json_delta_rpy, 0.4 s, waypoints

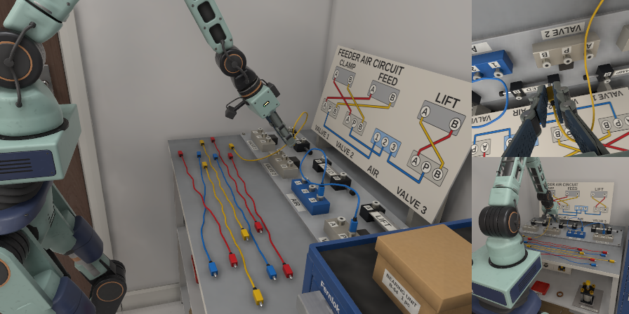R 649 67 128, 61 4 -79, -9 100 -2, 12. Base. Camera 272 -794 504, 23 87 -43, 97 -25 2

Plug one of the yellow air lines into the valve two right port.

{"arm": {"position": {"x": 0.3, "y": 0.4, "z": -12.7}, "rotation": {"roll": 0.0, "pitch": 0.1, "yaw": 0.1}, "grip": 0.00}, "base": {"forward": -0.1, "left": -0.2, "turn_left": 0.0}}
